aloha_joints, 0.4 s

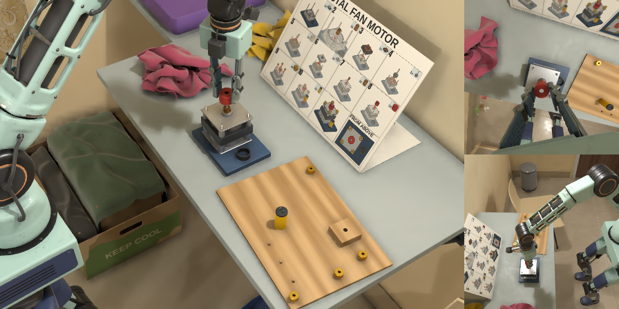R joints -3 38 12 89 -9 53 -8, 568 108 164, 0 0 -100, 43 -90 0, 34. Torso joints 410. Base. Camera -60 -761 1092, 41 55 -73, 80 -59 0
[-0.050, 0.670, 0.211, 1.559, -0.161, 0.926, -0.137, 0.24, 0.410, 0.000, 0.000, 0.000]

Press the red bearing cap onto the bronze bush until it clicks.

[-0.054, 0.702, 0.204, 1.572, -0.168, 0.879, -0.132, 0.01, 0.410, 0.000, 0.000, 0.000]
